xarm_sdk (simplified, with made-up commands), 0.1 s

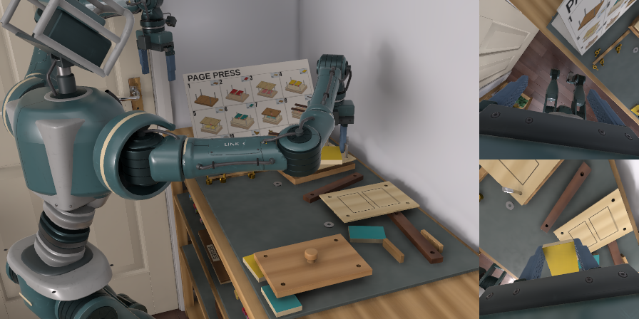R 521 -354 167, -1 0 -100, 63 -77 0, 53. L 389 150 310, 0 0 -100, 0 -100 0, 110. Base. Camera -485 -1026 708, 64 63 -43, 69 -72 -4
right.set_servo_cartesian([521.0, -354.2, 166.8, -179.7, 0.2, 39.2])
right.set_gripper_position(411)
left.set_servo_cartesian([388.8, 150.2, 309.6, -180.0, 0.0, 0.1])
left.set_gripper_position(850)
base.move(0.0, 0.0, 0.0)

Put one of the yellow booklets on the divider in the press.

right.set_servo_cartesian([548.3, -308.6, 167.2, -179.7, -0.4, 46.2])
right.set_gripper_position(381)
left.set_servo_cartesian([388.6, 150.1, 309.9, -180.0, -0.1, 0.0])
base.move(-0.1, 0.1, 0.0)
